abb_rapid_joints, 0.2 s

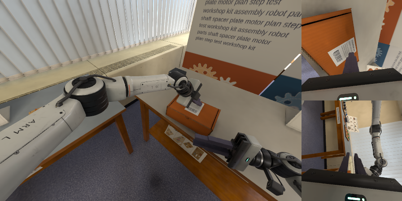R joints -34 42 17 120 -49 61 -161, 326 -181 931, 34 94 -7, 31 -5 95, 20. L joints 86 -12 -98 54 -83 38 104, 544 -272 909, 22 -65 -72, 57 -52 64, 0. Torso joints 340. Base. Head 0 44. Camera 152 0 1313, 72 0 -69, 0 -100 0
T_ROB_R: MoveAbsJ [-34.2,42.4,16.9,120.1,-49.5,61.0,-161.4], vmax, fine, tool0;
T_ROB_R: g_MoveTo 19.6;
T_ROB_L: MoveAbsJ [85.8,-11.5,-98.3,54.3,-83.2,38.3,103.5], vmax, fine, tool0;
T_ROB_L: g_MoveTo 0.0;
Set_torso [340.4];
Set_base [0.0,0.0,0.0];
Set_head [-0.1,44.0];

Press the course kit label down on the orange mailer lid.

T_ROB_R: MoveAbsJ [-34.2,42.5,16.9,120.2,-49.5,61.0,-161.4], vmax, fine, tool0;
T_ROB_L: MoveAbsJ [84.0,-14.7,-97.6,48.7,-82.4,38.4,100.3], vmax, fine, tool0;
Set_base [0.1,0.0,0.0];
